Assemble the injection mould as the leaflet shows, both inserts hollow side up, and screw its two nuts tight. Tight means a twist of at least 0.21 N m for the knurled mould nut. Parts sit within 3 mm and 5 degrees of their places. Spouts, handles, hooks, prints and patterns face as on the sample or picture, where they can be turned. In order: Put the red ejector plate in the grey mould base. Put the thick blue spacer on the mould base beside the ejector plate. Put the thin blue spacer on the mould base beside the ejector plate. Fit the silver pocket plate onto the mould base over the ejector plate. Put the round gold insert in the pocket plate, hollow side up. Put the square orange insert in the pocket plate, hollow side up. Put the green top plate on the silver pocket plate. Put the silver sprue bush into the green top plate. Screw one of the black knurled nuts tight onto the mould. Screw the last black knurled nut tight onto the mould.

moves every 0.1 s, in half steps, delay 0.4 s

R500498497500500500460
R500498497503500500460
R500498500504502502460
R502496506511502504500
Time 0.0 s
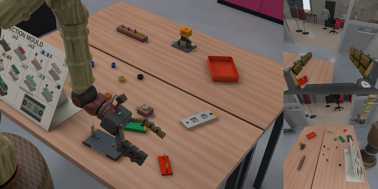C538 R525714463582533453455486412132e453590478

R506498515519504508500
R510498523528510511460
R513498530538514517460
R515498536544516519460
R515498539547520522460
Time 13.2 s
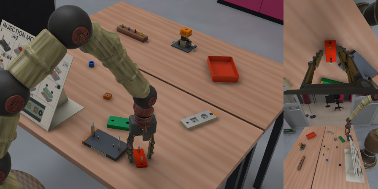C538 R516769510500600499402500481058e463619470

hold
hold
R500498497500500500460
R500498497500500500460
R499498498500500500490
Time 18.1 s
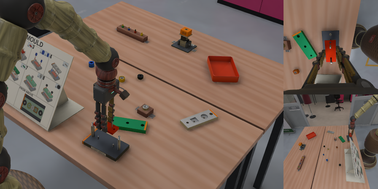C538 R483745526500600500446500416039e436604465

R500556497
R500544497
R499532496
R498522497
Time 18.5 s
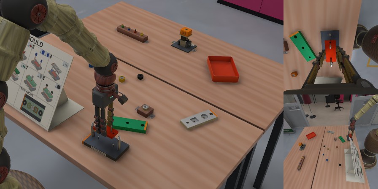C538 R482751525501600499445500417039e438607468

R498516497
R500512497
R500506497
hold
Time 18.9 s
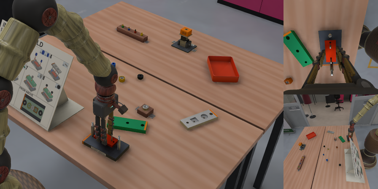C538 R482761525501600500445500417039e442611473

hold
hold
hold
hold
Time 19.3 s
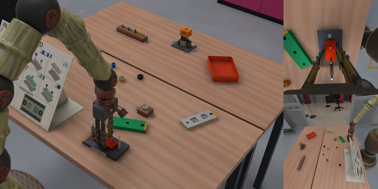C538 R482765525501600500445500417039e443612475

R499498496500500500515
hold
hold
hold
R499498498
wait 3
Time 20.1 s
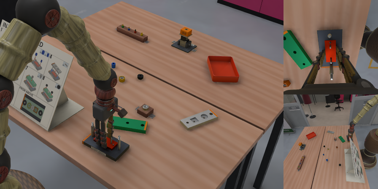C538 R482765525501600500445500417040e443612474

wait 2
R500490497
R500482497
R500462497
R500444497
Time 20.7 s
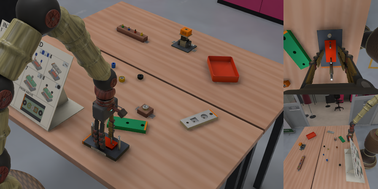C538 R482765525501600500445500417055e443612475

R500424497
R500416497
R499420498
R500432500
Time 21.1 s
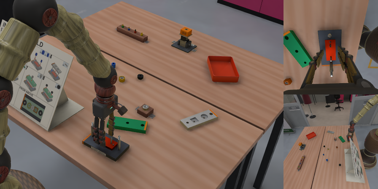C538 R482762525501600500445500417055e442611473

R500454497
R502472499
hold
hold
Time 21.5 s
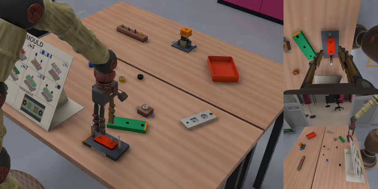C538 R482746525501600500445501417055e436605465

hold
R499496496
hold
hold
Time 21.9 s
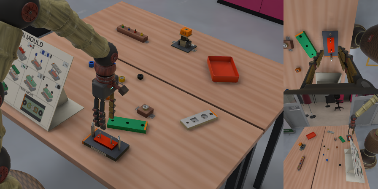C538 R482740525501600500445500417055e434603462

B502503500
B507510500
B515522500
B524533499
B530543499
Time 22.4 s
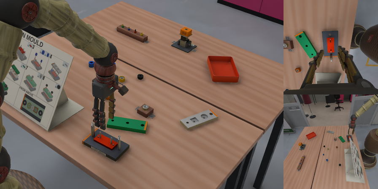C538 R482740525501600500445500417055e433603462

R496500505 B535549499
B537553500
B538553500
B535550500
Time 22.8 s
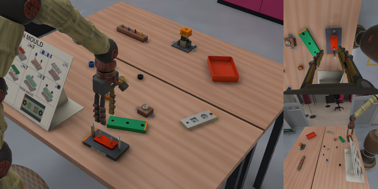C538 R482740534501600500445501417055e433603472

B531544499
B526536499
B519526500
B510514500
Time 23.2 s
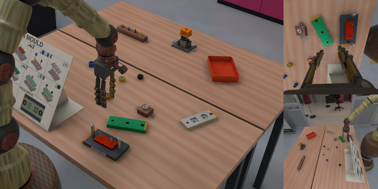C538 R480740560501600499445500417055e432603497

hold
hold
hold
hold
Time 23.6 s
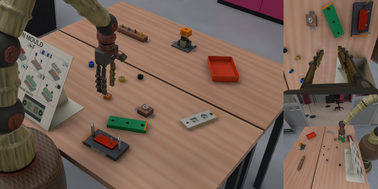C538 R479740579501600499445500417055e430602515

hold
hold
hold
hold
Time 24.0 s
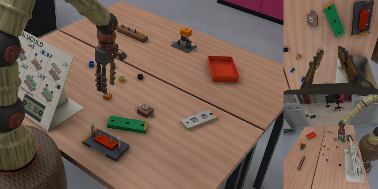C538 R479740579501600500444500417055e430602516

hold
hold
R498498507500502500492
R493500518500504500500
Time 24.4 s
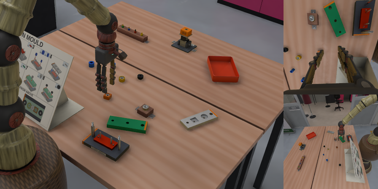C538 R479740580501600499444500417055e430603517

R488506540500506500500
R482510562500510500500
R476514587502516499500
R471516600502518499500
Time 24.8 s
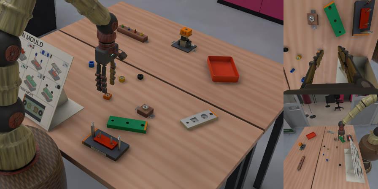C538 R479740580501600500444500417055e430603517

R467516605503518500500
R469516607501518502500
R470516606503518500500
R470516606503520500500
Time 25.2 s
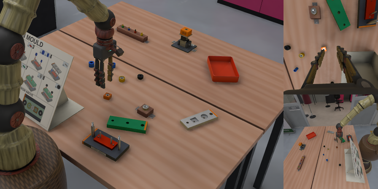C538 R476742593501600499438500421046e432606525

R469514607503520500500
R469516607503518500500
R470516609503518500500
R469516607503518500500
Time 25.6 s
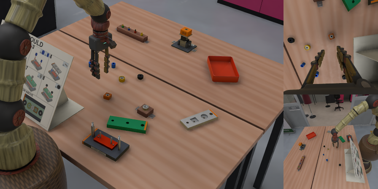C538 R469747615501600498429499430047e432614540

R469516607503518500500
R471516603503518500500
R475514592503518500500
R480510579504514499500
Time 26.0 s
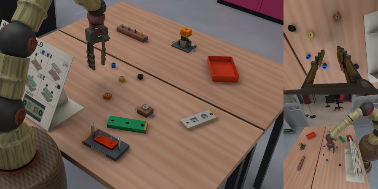C538 R463750638500600499420499440047e432624555

R484504552504510499500
R491500527
R496496508
hold
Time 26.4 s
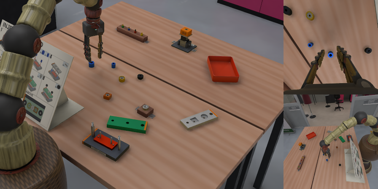C538 R457754659500600498413499451047e430638569

hold
hold
hold
hold
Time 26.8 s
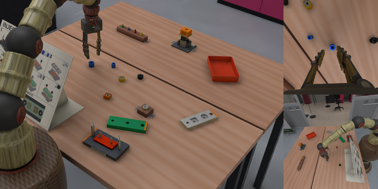C538 R454756667500600500411500455047e429643574

hold
R497500492
R493508488
R492524486
R493538488498502501500
R496542491
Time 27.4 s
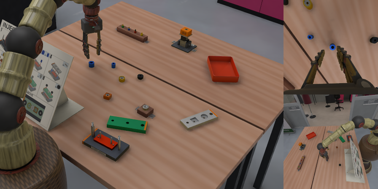C538 R454756667500600500411500455047e429643574

R498536494500500500500
R499520496
R499510496
hold
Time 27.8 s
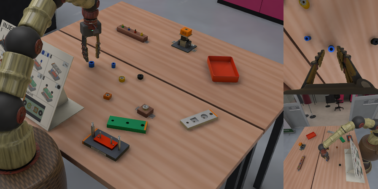C538 R453759666500600500411500455047e429644574

R499498496
R499496496500500500460
R499496496500500500460
R500496497500500500460
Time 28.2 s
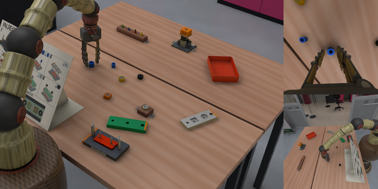C538 R453767665500600500411500455047e429646575

hold
R500496497500500500460
R500496497500500500465
hold
hold
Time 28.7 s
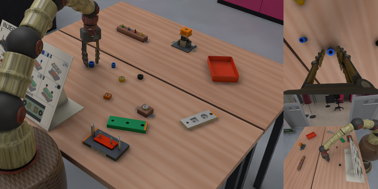C538 R453767665500600500411500455045e430647576

hold
hold
hold
hold
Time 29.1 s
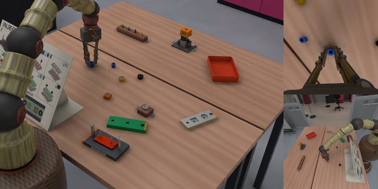C538 R453767665500600499411500455027e430647576

R499492496
R499484496
R501470494
R504458489
